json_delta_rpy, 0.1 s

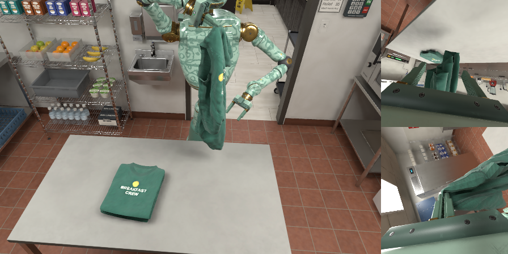R 505 1 867, 54 76 -36, -21 -29 -93, 2. L 361 147 261, 52 -61 -60, 76 65 0, 87. Base. Camera 1648 -96 1297, -75 -1 -66, -1 100 0

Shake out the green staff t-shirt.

{"right": {"position": {"x": -0.4, "y": 0.1, "z": 0.4}, "rotation": {"roll": 0.1, "pitch": 0.0, "yaw": -1.5}, "grip": 0.00}, "left": {"position": {"x": -0.4, "y": -1.0, "z": 1.0}, "rotation": {"roll": 0.0, "pitch": -0.2, "yaw": 0.3}, "grip": 0.82}}
